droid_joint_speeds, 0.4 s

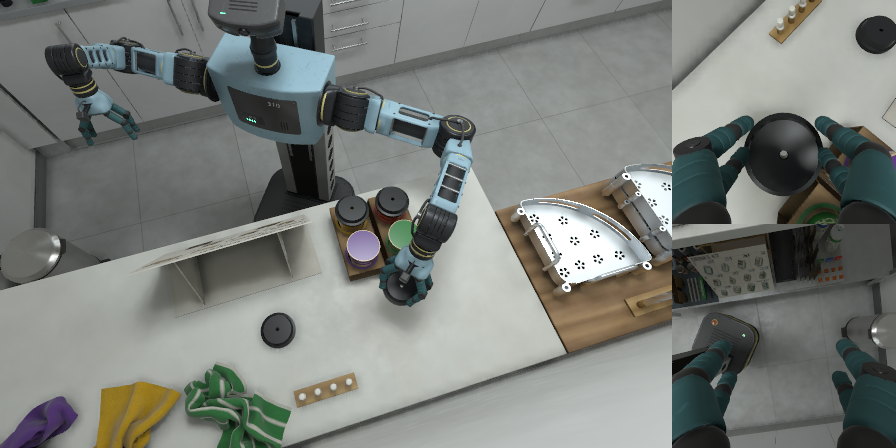R joints 135 112 -92 131 107 -115 90, 287 -403 184, 24 12 -96, 42 -91 -1, 103, tips 19 -60 131, 19 60 132, -19 60 131, -19 -60 131. L joints 130 94 -114 100 -85 78 -100, 478 475 134, 46 -14 -88, -29 -96 0, 59, tips 19 38 131, 19 -38 131, -19 -43 131, -19 43 131. Torso joints 610. Base. Camera 764 413 1087, -39 -13 -91, -29 96 -2

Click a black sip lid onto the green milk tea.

[-0.01, 0.01, -0.01, 0.01, -0.01, 0.01, -0.01, 0.07, 0.000, 0.000, 0.000, 0.000, 0.000, 0.000, 0.000, 0.000, 0.000, 0.000, 0.000, 0.000, 0.20, 0.76, 0.50, 0.69, 0.05, 0.73, 0.03, 0.47, 0.000, 0.000, 0.000, 0.000, 0.000, 0.000, 0.000, 0.011, -0.003, 0.000, -0.010, -0.004, 0.005, 0.000, 0.000, 0.000]
